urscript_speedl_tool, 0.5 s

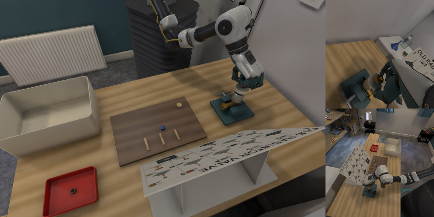R 290 433 440, 3 100 -2, 69 -3 -72, 10, tips 17 28 107, 18 63 108, 7 44 64, -10 41 57, -22 40 52. Base. Camera 584, -1 79 61, 100 1 0

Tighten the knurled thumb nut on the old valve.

speedl(in_tool([-0.001, -0.003, -0.001, 0.00, -0.03, 0.79]), a=5)
rq_move(255)
set_thumb([0.000, 0.000, 0.000])
set_index([0.000, 0.000, 0.000])
set_middle([0.000, 0.002, -0.001])
set_ring([-0.002, 0.005, -0.002])
set_little([-0.001, 0.004, -0.003])
set_base([0.000, 0.000, 0.000])
